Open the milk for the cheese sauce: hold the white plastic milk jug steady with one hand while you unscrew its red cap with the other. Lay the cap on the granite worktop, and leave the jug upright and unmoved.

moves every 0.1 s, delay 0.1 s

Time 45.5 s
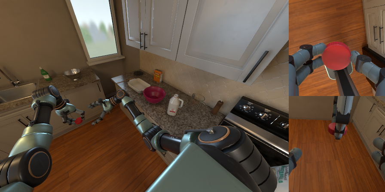C540 R415625353415542470457476587106t500438645i512561647m488562647e513619308 L395629346513598513592483535035t500527645i512476646m488474646e421579265

R485501493t500510500i500488500m500489500
R481501491t500506500i500488500m500489500
R479502490t500504500i500488500m500489500
R478502489500500501500t500504500i500488500m500489500
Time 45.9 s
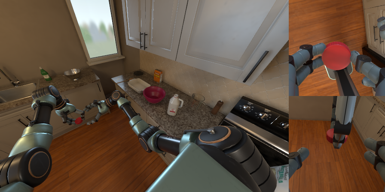C540 R407626350415542470457476587081t500448645i512546647m488548647e507617307 L395629346514598513592483535035t500527645i512476646m488474646e421579265

R478502489t500507500i500488500m500489500
R480502491t500508500i500488500m500488500
R483502492t500509500i500488500m500488500
R488501494t500509500i500490500m500488500
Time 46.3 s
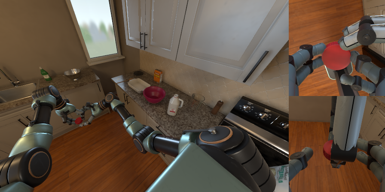C540 R398627347414542470457475587060t500456645i512532647m488534647e502614305 L395629346514598513592483535035t500527645i512476646m488474646e421579265

R491501494t500511500i500495500m500495500
Rt500512500i500496500m500494500
R500499498t500512500
Rt500502499i500496499m500495499
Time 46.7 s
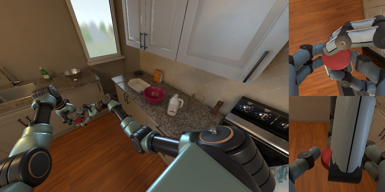C540 R396628345414542470457475587041t500469646i512526647m488527647e500613304 L395629346514598513592483535035t500527645i512476646m488474646e421579265

Rt500504498i500493498m500492498 Lt500466485i500523492m500529487
Rt500507497i500490497m500489497
Rt500509498i500492498
Rt500509498i500494499m500489497
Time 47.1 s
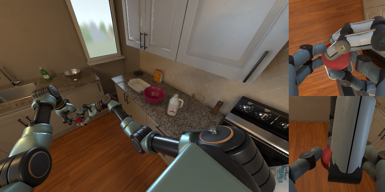C540 R396628345414542470457475587035t500470644i512517644m488526647e500613304 L395629346514598513592483535035t500527645i512476646m488474645e421579265

Rm500489498
Rt500509498i500497500m500488497
hold
hold
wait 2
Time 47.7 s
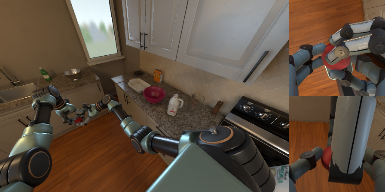C540 R396628345414542470457475587032t500470645i512513644m488526647e500613304 L395629346514598513592483535035t500527645i512476646m488474645e421579265

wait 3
R502498499
hold
hold
Lt500474490i500517494m500522492
Rt500508499m500488497 Lt500491498i500506499m500508498
Lt500501500i500499500m500499500
Lt500502500i500498500m500498500
R501499499i500501500 Lt500503500i500497500m500497500
Rt500507499i500501501m500489498 Lt500503500i500496500m500496500
Rt500506499i500502501m500490498 Lt500505499i500493500m500494500
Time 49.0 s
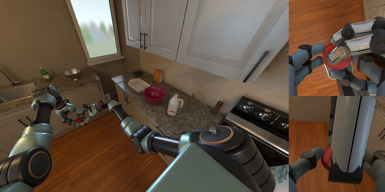C540 R396628346414542470457475587032t500470645i512513644m488526647e500613304 L395629346514598513592483535042t500531646i512473646m488471645e421579265

Rt500505499i500502501 Lm500496501
Rt500504499i500502501m500491498 Lt500503500m500497501
Rt500503499i500503500m500492498
Ri500503500
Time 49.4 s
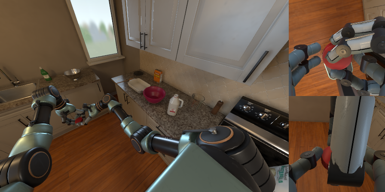C540 R396628346414542470457475587035t500469645i512516645m488526647e500613305 L395629346514598513592483535052t500536646i512467646m488466646e421579265

Ri500502500
Rt500507499i500499500m500491498 Li500499501
Rt500511498i500496499m500489497 L502496497
Ri500495499 L501494497
Rm500488497 L500492496
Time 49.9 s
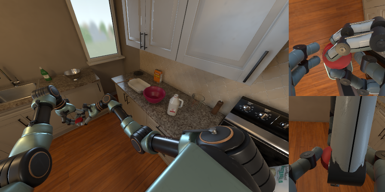C540 R396628346414542470457475587033t500470645i512514645m488526647e500613304 L395628346514598513592483535053t500536646i512466647m488466646e421579265

R502499499t500508498i500499500m500488497 L500489496
R505504501t500506499i500502501m500490498 L500488496
R511509504t500504499i500503501m500491498 L500488496
R521511508498503503500t500503499i500504501m500492498 L500490496
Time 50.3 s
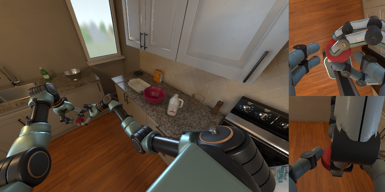C540 R397629346414542470457475587033t500470645i512514645m488526647e501614305 L395625345514598513592483535053t500536646i512466647m488466646e421579266

R530510513497506505500t500502500i500504501m500493499 L501493497
R539513519497508506500 L502496497
R544516524498510506500t500506499i500499500m500492498
R546518527498512506500t500508498m500491498
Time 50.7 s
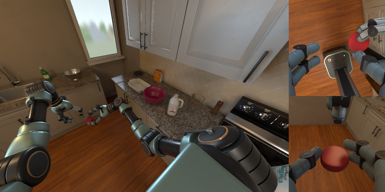C540 R413636355408534479470476592036t500468646i512518646m488525647e516623304 L394622345514598513592483535053t500536646i512466647m488466646e420578265

R546520529499514505500
R545520529499515504500t500506499m500492498
R544520528499516503500t500505499
R544520528499516502500t500504499i500501500m500493498
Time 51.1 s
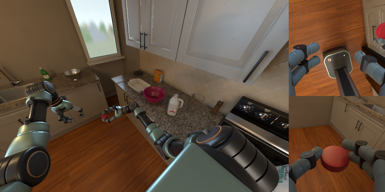C540 R432645368404528499492476597034t500469646i512516646m488525647e534629303 L394622345514598513592483535053t500536646i512466647m488466646e420578265

R544521528499516502500t500503499
R544520529500517501500i500502500m500494498
R545520528500518501500t500505499i500501500m500493498
R545519527499518501500t500509498i500498499m500492498
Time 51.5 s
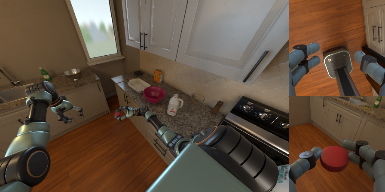C540 R452654382406526522516477596036t500468645i512517646m488525647e549630301 L394622345514598513592483535053t500536646i512466647m488466646e420578265

R545520527499518500500t500512498i500495499m500489498
R544519527499518500500t500512497m500489497
R545518526500519500500m500488497
R546518525500520499500t500507498i500501500m500489497
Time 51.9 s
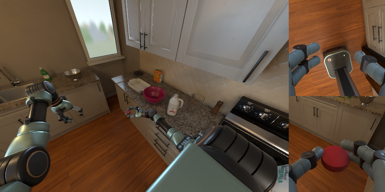C540 R471662394415527546541479589032t500471645i512513645m488526647e559630299 L394622345514598513592483535053t500536646i512466647m488466646e420578265

R547518524499521499500t500504500i500503501m500490498
R546516524499521500500t500502500i500504501m500491498
R547517524499521500500t500502500i500504501m500492498
R548516523499522499500m500494499
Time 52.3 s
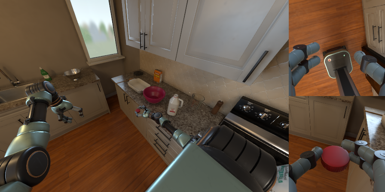C540 R492671406433528568566480573035t500469646i512516645m488525647e566629298 L394622345514598513592483535053t500536646i512466647m488466646e420578266

R547513522500523499500t500502500
R547514521499524499500t500503499
R547515519499525499500t500505499m500493498
R544515517498525499500m500494498
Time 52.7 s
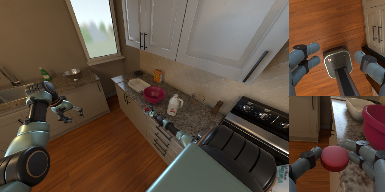C540 R511676415456530585584480550036t500468646i512517646m488525647e567628297 L394622345513598513592483535053t500536646i512466647m488466646e420578266

R540515514497525498500t500506499i500499500m500493498
R534514512495525499500t500507498
R525512508495525500500i500498499m500492498
R515515505495522500500t500506499i500499500
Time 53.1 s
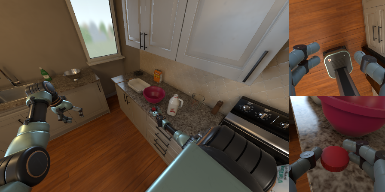C540 R530684422494536593597481514035t500469645i512517646m488525647e561629300 L394622345513598513592483535053t500536646i512466647m488466646e419578265

R504519501495516501500i500499500
R499520500497510501500t500507499i500499500m500491498
R498520499t500506499
R499517498t500505499m500492498
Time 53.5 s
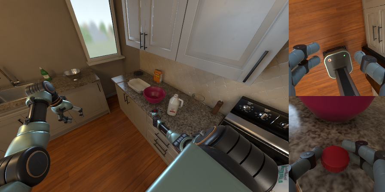C540 R531693422508541591598482499034t500469646i512516645m488525647e551629304 L394622345513598513592483535053t500536646i512466647m488466646e420578265

R500512498t500504499i500501500
R500505498t500503499m500493498 L501498497
R499501498i500502500
R499500498t500505499i500501500
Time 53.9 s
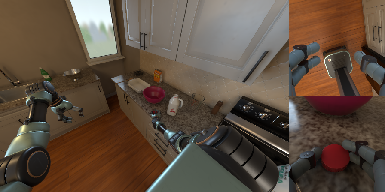C540 R531697423508540591598482499035t500469645i512517645m488525647e547628307 L394622345513598513592483535053t500536646i512466647m488466646e420578266

Rt500507499i500498500m500491498
Rt500510498i500496499m500489497
Rm500488497
Rt500508498i500498499m500489497 L500499498
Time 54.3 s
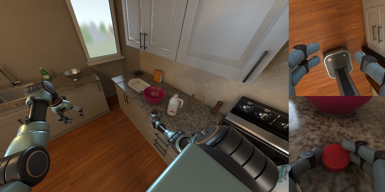C540 R531697423509540591598482499033t500470645i512514645m488526647e547628307 L394622345514598513592483535053t500536646i512466647m488466646e420578266

Rt500506499i500501500m500490498 L500499499
Rt500504499i500503501m500491498
Rt500503499m500492498
L501500498
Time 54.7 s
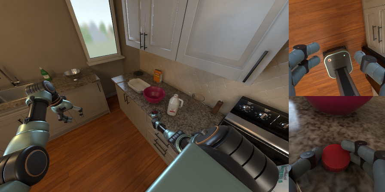C540 R531697423509540591598482499034t500470645i512516645m488526647e547628307 L394622345513598513592483535053t500536646i512466647m488466646e420577266

hold
Rt500503500m500494499
Rt500501500m500499500
Rt500499500i500501500m500501500
Rt500498500i500502500m500503500
Rt500496500i500504500m500504500
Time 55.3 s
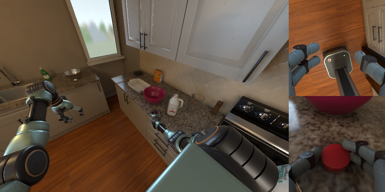C540 R531697423509540591598482499036t500469645i512517646m488528647e547628307 L394622345513598513592483535053t500536646i512466647m488466646e420577266

Rt500493500i500508500m500506500
Rt500483500i500522501m500513500
Rt500480500
Rt500481500i500516501
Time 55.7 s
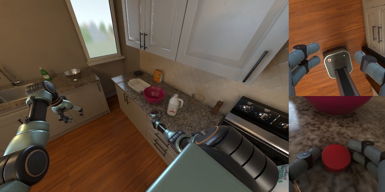C540 R531697423508540591598483499059t500460645i512533647m488538647e547628307 L394622345513598513592483535053t500536646i512466647m488466646e419577266

Rt500484499m500503499
Ri500503500
hold
hold
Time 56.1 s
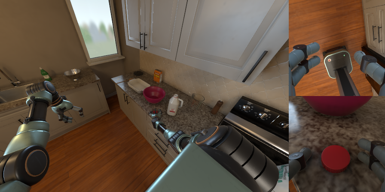C540 R531696423508540591599483498073t500450645i512541647m488541646e547628307 L394622345513598513592483535053t500536646i512466647m488466646e419577266

Rt500494500
R499500497
R499494496t500495501
R499487494t500497501
R499480490t500504501
R499479482t500510500
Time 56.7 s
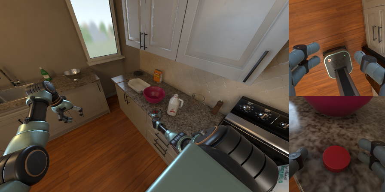C540 R531693421508541591598483499078t500446645i512541647m488541646e552630302 L394623345514598513592483535053t500536646i512466647m488466646e420577265

R498481470t500511500
R498485463
R497489463
R497491469
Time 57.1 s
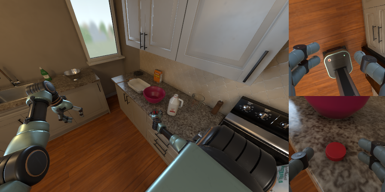C540 R530687409508541591598482499067t500457646i512541647m488541646e562633289 L394622345514598513592483535053t500536646i512466647m488466646e419577266

R498493476
R498495483
R499497491
hold
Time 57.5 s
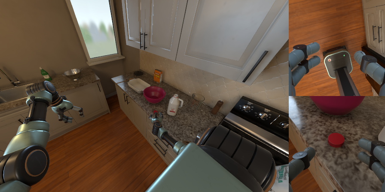C540 R529685401508541591598482499066t500458646i512541647m488541646e565634284 L394622345514598513592483535053t500536646i512466647m488466646e419577266

hold
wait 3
R499498498
hold
hold
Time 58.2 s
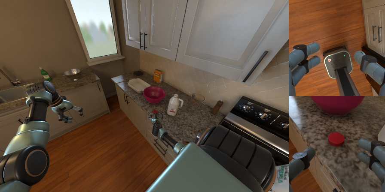C540 R529684400508541591598482499066t500458646i512541647m488541646e565634283 L394622345513598513592483535053t500536646i512466647m488466646e419577266

hold
hold
hold
hold
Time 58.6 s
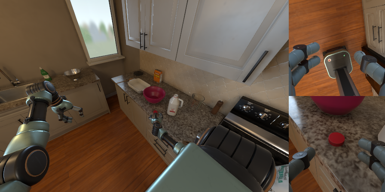C540 R529684400508541591598482499066t500458646i512541647m488541646e565634283 L394622345513598513592483535053t500536646i512466647m488466646e420577266

hold
hold
hold
hold
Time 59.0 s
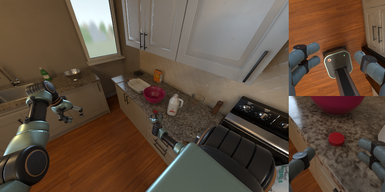C540 R529684400508541591598482499066t500458646i512541647m488541646e565634283 L394622345513598513592483535053t500536646i512466647m488466646e420577266

done
